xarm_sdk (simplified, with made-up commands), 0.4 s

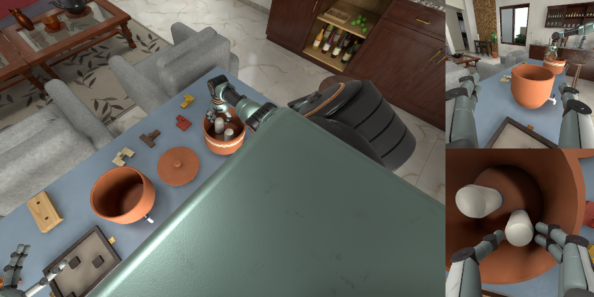R 508 -460 129, 0 0 -100, 87 49 0, 51, tips 0 -35 146, 12 34 146, -12 33 147. L 487 352 246, 45 -89 -9, -89 -45 2, 126, tips 0 75 145, 12 -74 147, -12 -74 147. Base. Camera 98 -47 915, 32 -34 -88, -73 -68 0
right.set_servo_cartesian([507.5, -459.9, 129.3, 179.9, 0.1, 119.1])
right.set_gripper_position(346)
right.move_thumb(0.0, -35.0, 145.6)
right.move_index(11.5, 33.9, 146.2)
right.move_middle(-11.5, 33.1, 146.5)
left.set_servo_cartesian([487.2, 352.0, 245.8, 169.6, -84.9, -52.6])
left.set_gripper_position(850)
left.move_thumb(0.0, 75.1, 145.4)
left.move_index(11.5, -74.1, 146.5)
left.move_middle(-11.5, -74.1, 146.5)
base.move(0.0, 0.0, 0.0)

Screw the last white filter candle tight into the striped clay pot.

right.set_servo_cartesian([507.1, -459.4, 130.1, 179.9, 0.1, 172.2])
right.set_gripper_position(351)
right.move_thumb(0.0, -34.5, 145.4)
right.move_index(11.5, 33.9, 146.3)
right.move_middle(-11.5, 33.6, 146.3)
left.set_servo_cartesian([487.2, 352.1, 245.7, 170.4, -84.9, -53.5])
